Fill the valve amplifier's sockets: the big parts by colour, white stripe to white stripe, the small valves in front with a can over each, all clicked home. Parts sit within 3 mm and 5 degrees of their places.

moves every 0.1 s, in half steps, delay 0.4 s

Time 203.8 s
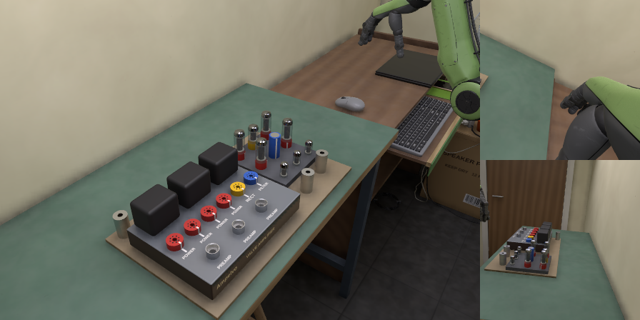C535 R586592500500600500441500581096t515488623i521606624m504606625r487607622e628603449

hold
E491500
E467500
E434500
E402499
E377499
E367499
E370499
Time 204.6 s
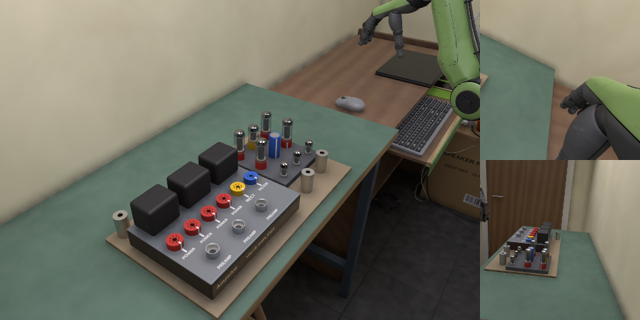C535 R586592500500600500441500581096t515488623i521606624m504606625r487607622e628603449

E390499
E422499
hold
hold
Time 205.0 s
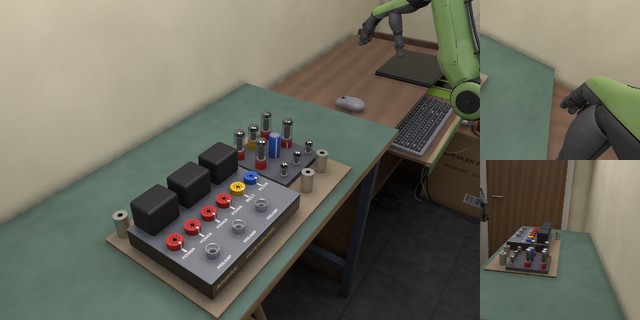C535 R586592500500600500441500581096t515488623i521606624m504606625r487607622e628603449

hold
hold
hold
hold
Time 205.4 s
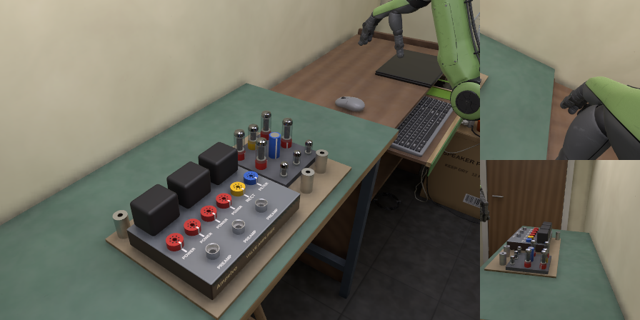C535 R586592500500600500441500581096t515488623i521606624m504606625r487607622e628603449

hold
B503500501
B514500504
B529500510
B543501515
B552501518
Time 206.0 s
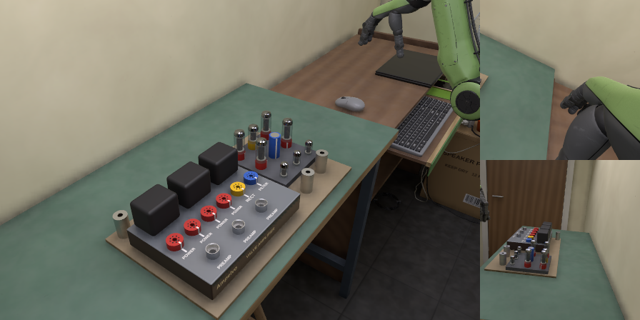C535 R586592500500600500441500581096t515488623i521606624m504606625r487607622e628603449

B556501517
B554501517
B548501516
B536500511
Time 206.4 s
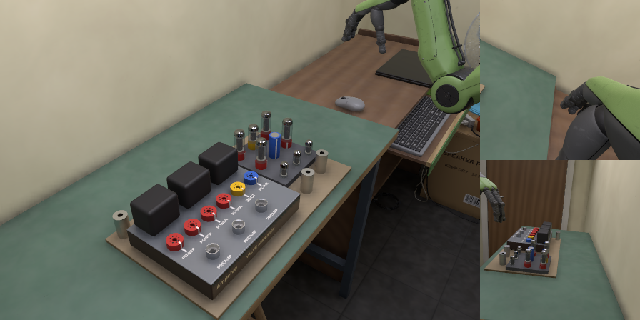C535 R573592509500600500438499579096t515488623i521606624m504606625r487607622e619603457

B521500505
B506500504
B499500509
B497500517
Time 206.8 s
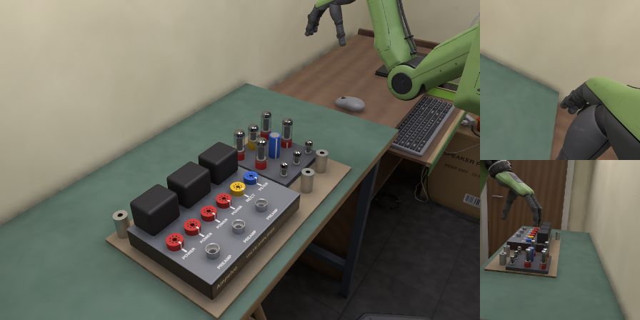C535 R552592524500600500435500576096t515488623i521606624m504606625r487607622e600603474

B497500527
R493504503 B497500536
B497500544
B496500551
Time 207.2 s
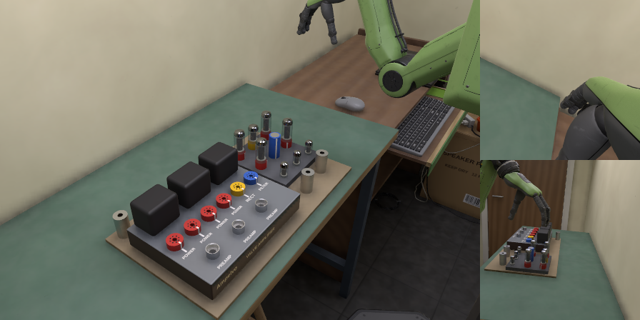C535 R548592524500600500433500574096t515488623i521606624m504606625r487607622e595603478

R500498498 B494500559
R499498498 B494500565
B494500571
R498500499 B493500575
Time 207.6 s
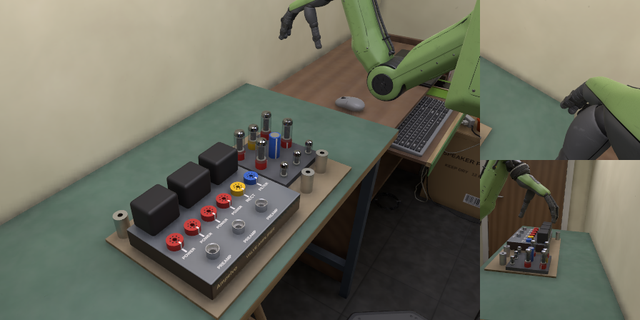C535 R534592515500600500425500566096t515488623i521606624m504606625r487607622e587603474

B492500579
B492500581
B493499583
B493499584
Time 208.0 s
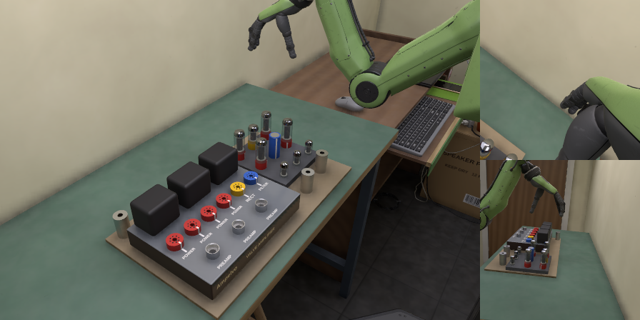C535 R513592494500600500413500550096t515488623i521606624m504606625r487607622e573603466

B493499582
B492499580
B493500577
B493500573
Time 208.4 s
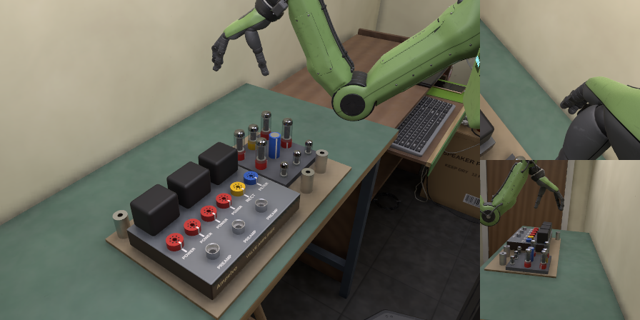C535 R493592464500600500404500528096t515488623i521606624m504606625r487607622e559603451

B494500567
B494500562
B495500554
B496500547
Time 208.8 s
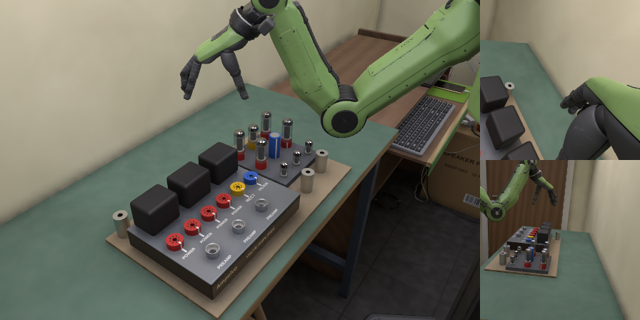C535 R482592431500600500400500504096t515488623i521606624m504606625r487607622e549603434

B496500539
B497500530
R501500502 B498500520
B499500511
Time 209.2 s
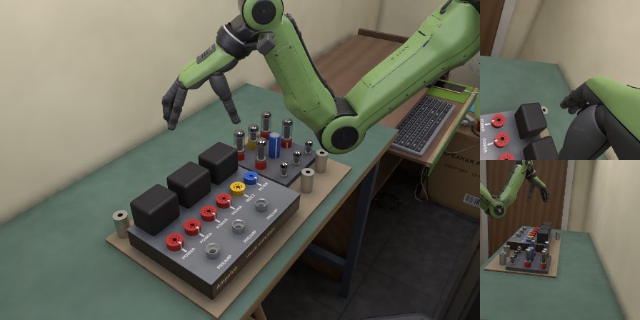C535 R478592405500600500401500487096t515488623i521606624m504606625r487607622e544603419

hold
hold
R500500500
hold
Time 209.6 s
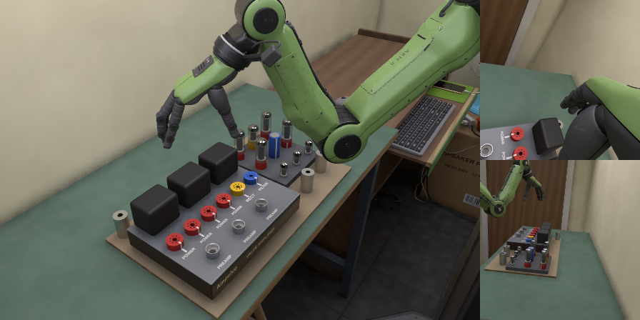C535 R479592393500600500402500479096t515488623i521606624m504606625r487607622e542603411

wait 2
Ri501500500r500494501
Ri502500500m501500500r500467498
Rm502500500r502438474
Ri502500500m502500500r502444453
Rr504468449
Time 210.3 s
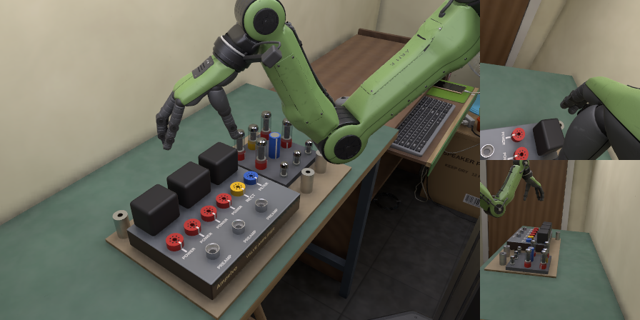C535 R479592393500600500402500478096t515488623i521606624m504606625r487607622e542603411

Rr502492471
hold
Rr500500495
R505508507501502502500t500507501i500490501m500492500
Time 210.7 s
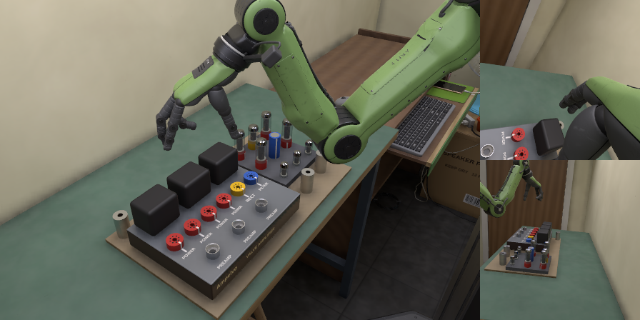C535 R479592393500600500402500478096t515488623i523605624m506606625r488548599e542603411

R512528526501506508500t500512501i500485501m500488500
R520550548502510516500t500512501i500486500m500488500
R529564566503514520500t500513500i500489500m500488500
R534568575504516522500t500513500i500488500m500488500
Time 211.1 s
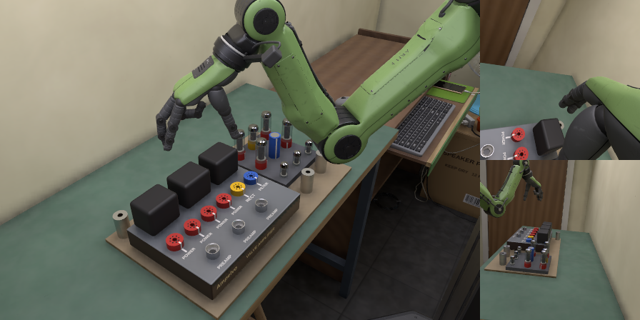C535 R479592393500600500402500478096t515488623i524605624m506606625r490540569e542603411

R538568578505514526500t500513500i500487500m500488500
R539564577507512525500t500513500i500488500m500488500
R539558575507510525500t500511500i500495500m500489500
R534548573505506526500t500503500i500496500m500495500
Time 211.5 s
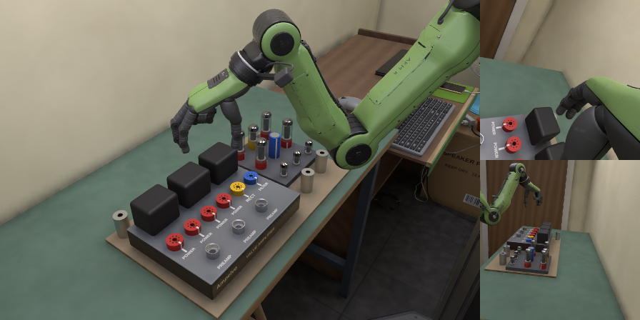C535 R482601402490599502402490485075t515501624i524589625m506593625r490540566e553613420

R530540568505500524500t500502500m500496500
R526532563506496521500t500501500i500498500
R522526558504490518500t501514498i499493499m500492498r500500498
R516520554504484516500t500502500i500499500m500499500r499500500
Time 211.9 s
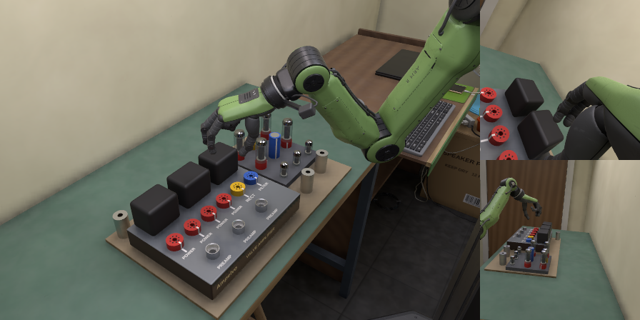C535 R490615419472596508404472494045t515517624i524575625m506578625r490540566e577623442

R511514552504478511500i500501500r500500501
R504510545505474507500r500500501
R498508539503472503500
R492504537504470499500
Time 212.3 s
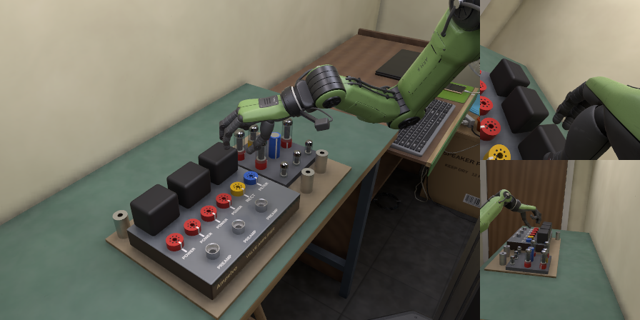C535 R495622433457589510410458490037t515521624i524572625m506573625r490540566e595616469

R487500535505468496500
R485500535505466492500
R485500533507466489500
R487500533508466488500
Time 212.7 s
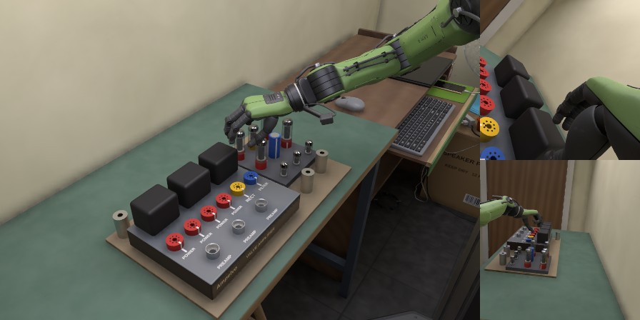C535 R496625443450586504416453473038t515521624i524573625m506573625r490540566e598592495

R488500532508468486500
R492500535507468485500
R494500536507468485500
R499500539507468485500
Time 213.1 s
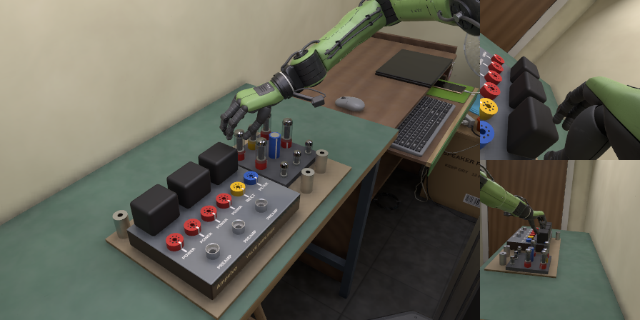C535 R493625450455589496423459451038t515520624i524573625m506573625r490540566e587564506

R505500541507468485500
R510500543508466486500
R515500546507466489500
R523502549506466487500
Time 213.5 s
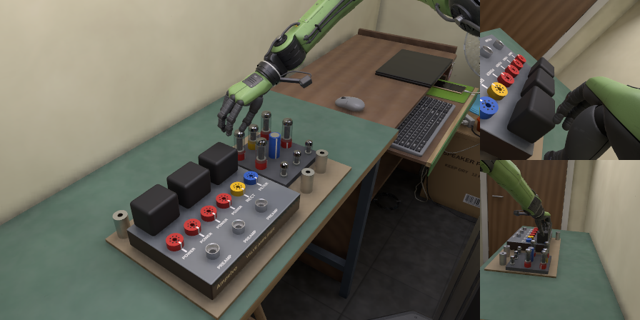C535 R492625457466594491434470431038t515520624i524573625m506573625r490540566e576545505

R528502553506466487500
R531500555507464489500
R534500558505464492500
R539502560505464492500
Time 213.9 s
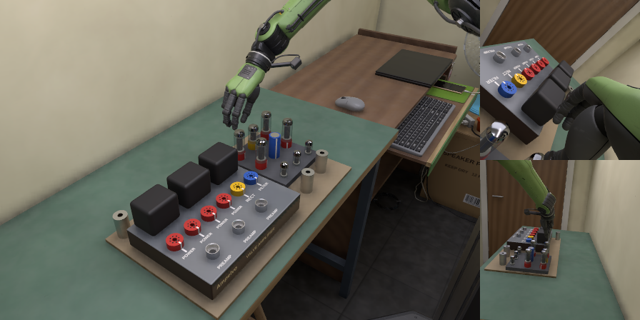C535 R494626467478597489451479416038t515520624i524573625m506573625r490540566e568537502

R545504562504464492500
R545504558504466492500
R540504551504472494500
R531504538502480495500
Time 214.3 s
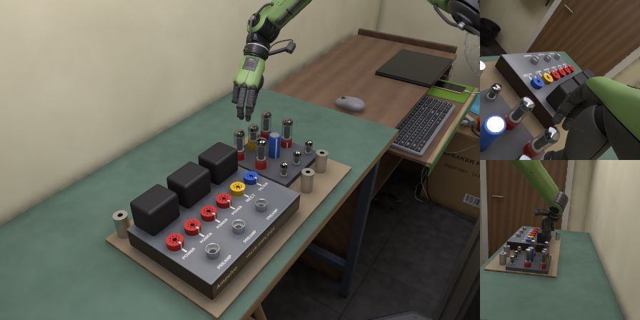C535 R501626479488599489473486405038t515520624i524573625m506573625r490540566e563534499

R515502518501490497500
hold
hold
hold
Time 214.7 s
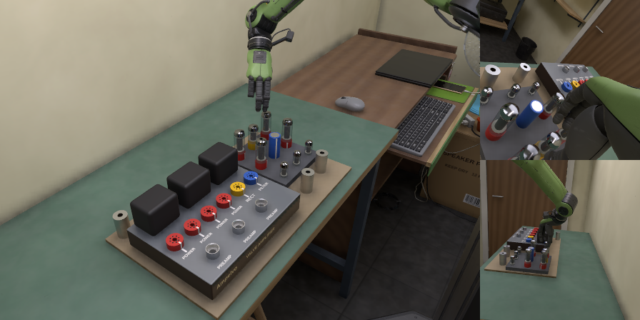C535 R510627492495599489496489401038t515520624i524573625m506573625r490540566e559536497

hold
hold
hold
R499500498
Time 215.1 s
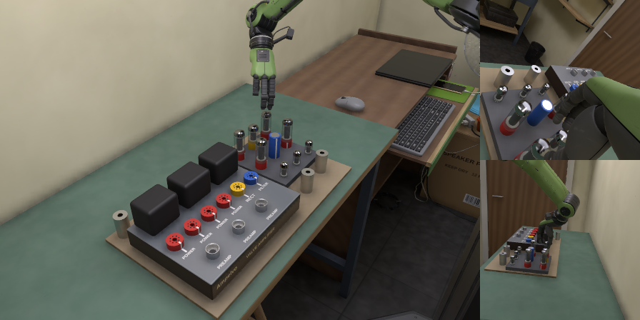C535 R512627494497599490501490401038t515520624i524573625m506573625r490540566e558536497

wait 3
R504518500504502500500
R507536502508506504500t500501500
R504542500508508505500t500506499i500498500m500497499r500500499
R502538499508508505500t500504500i500497500m500497500r500499500
R501530497508508505500t500505500i500495500m500495500r500500501
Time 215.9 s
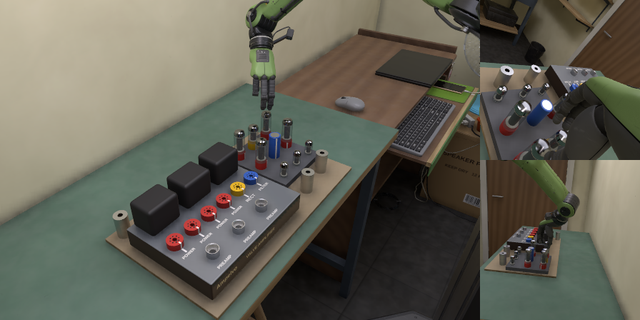C535 R512627494497599490501490401038t515520624i524573625m506573625r490540566e558536497

R501524497508506504500i500495500m500496500r500500501
Rt500504500i500495500m500495500
R500504500t500504500i500495500m500495500
Rt500501500i500495500
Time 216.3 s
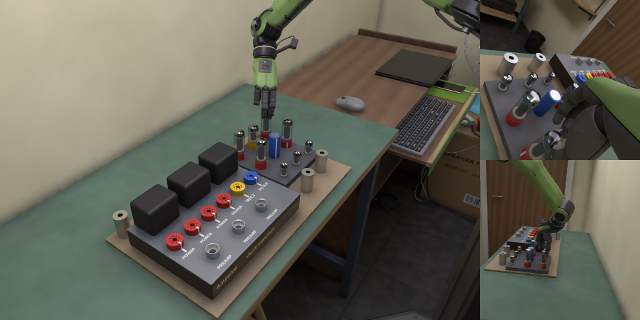C535 R513635494494600496496496400033t515524624i524571625m506571625r490540566e559538498

Rt500502500i500499500m500499500r500500499
Rt501510498i499497499m500497499r500500498
Rt501517495i499495498m500495497r500500497
Rt502518495i499493498m500493497r500500497
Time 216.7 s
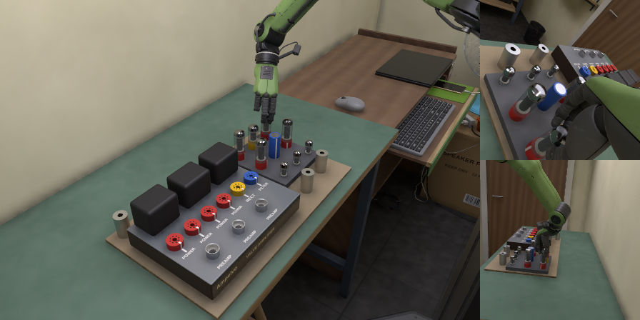C535 R513638494492600500493499400025t515527624i524566625m506566625r490540567e560538498

Rt501518495i499491498m500491497r500500497
Rt501516495i499490497r500500497
R500490500r500500497e500492500
R500476500r500500497e500478500
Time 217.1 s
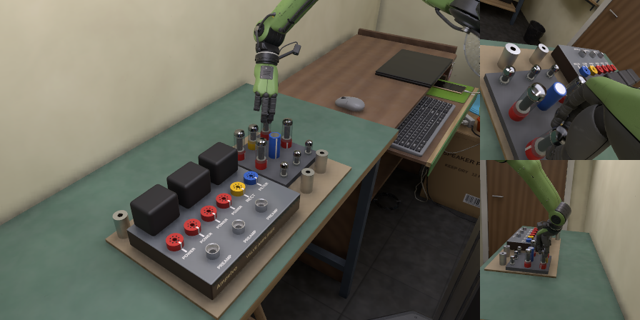C535 R513638494492600500493499400023t515528624i524565625m506566625r490540565e560538498

R499468498e500468500
R501472497i498492498r500501497e501472502
Re501486502
hold
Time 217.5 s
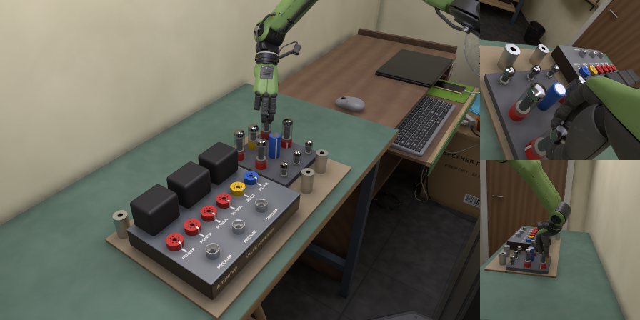C535 R513637494492600500493499400021t515529624i524564625m506565625r490540561e560538498

Rr500501498
hold
hold
R484494504501514508500
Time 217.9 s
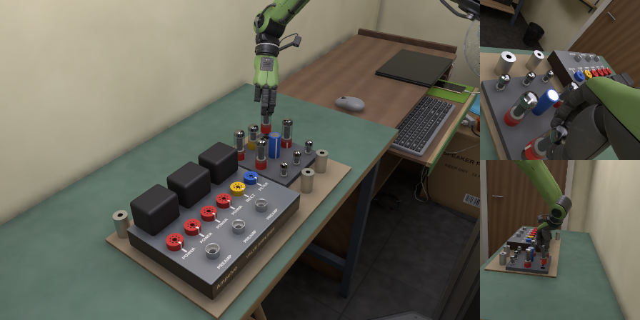C535 R513632494492600500493499400021t515529624i524564625m506565625r490541558e560533498

R468490506499528515500
R465492504497534516500
R467496502497534516500
R467500497496534517500
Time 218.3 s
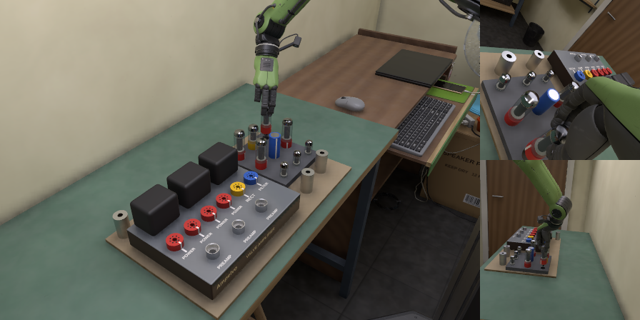C535 R513632494492600500493499400021t515529624i524564625m506565625r490542556e560533498

R470502494496534517500
R471504492496534517500
R472506489494534517500
R474508486494532517500
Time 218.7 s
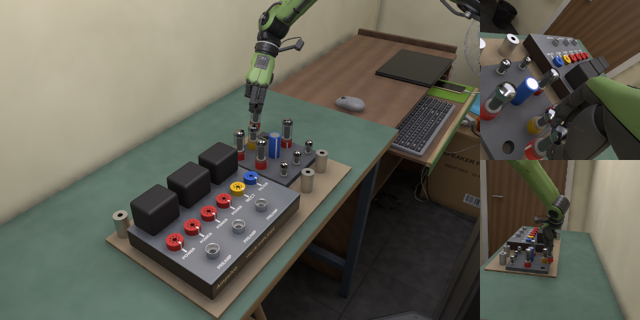C535 R506631495481598501471496404021t515529624i524564625m506565625r490542556e567534502

R475508484494532517500
R474508482492530518500
R473506480492530520500
R472504476492532520500
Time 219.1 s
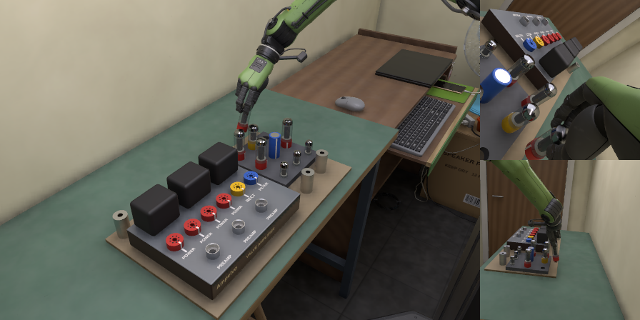C535 R499632494470595504449487415021t515529624i524564625m506565625r490542556e575540505

R471504473495532521500
R469502469495530521500
R465498464494530519500
R459496458494532519500
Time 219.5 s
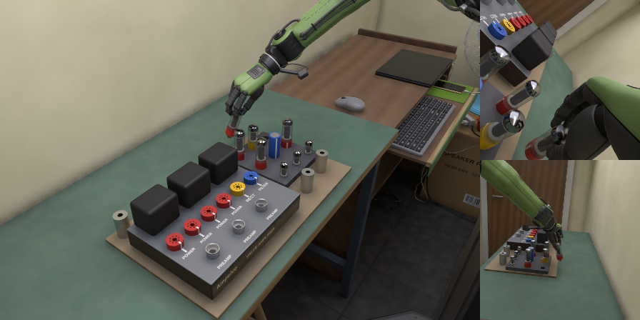C535 R493633490459591507433475430021t515529624i524564625m506565625r490542556e584550507

R453494449494532519500
R449490438495532515500
R445486427495530510500
R442484419495528504500
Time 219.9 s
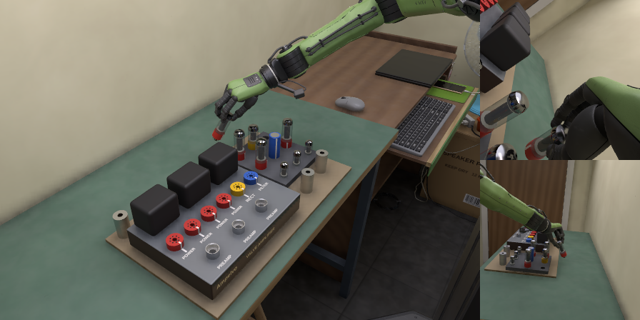C535 R486633484449585514423462448021t515529624i524564625m506565625r490542556e591567504

R442480413493524498500
R444472408493518494500
R451466409494512489500
R458462409495506487500
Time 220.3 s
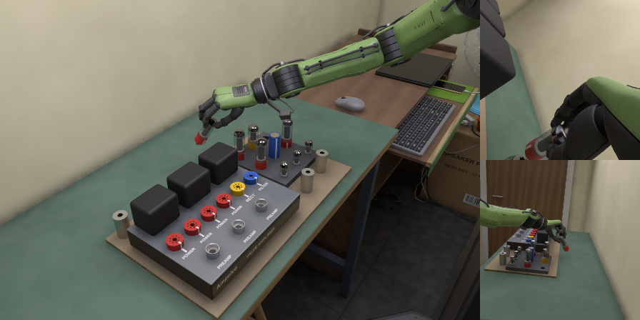C535 R475631472445580523418452469021t515529624i524564625m506565625r490542556e591592489

R461458408495500487500
R467454406494496485500
R473454405494494485500t500516496m500491496r500501500
R480452405494492485500
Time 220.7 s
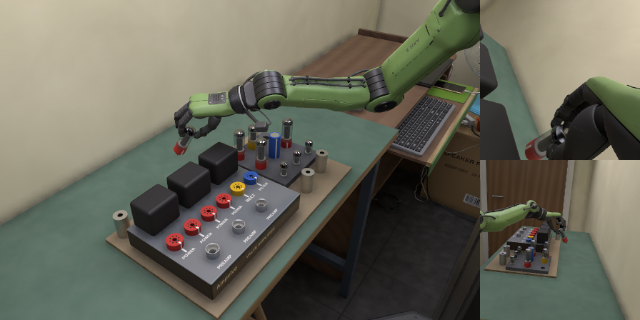C535 R463626453452583527412455483021t515529624i524564625m506565625r490542556e578608465

R484452406494488485500
R492454403494486483500
R501458399493484481500
R511468398493484481500
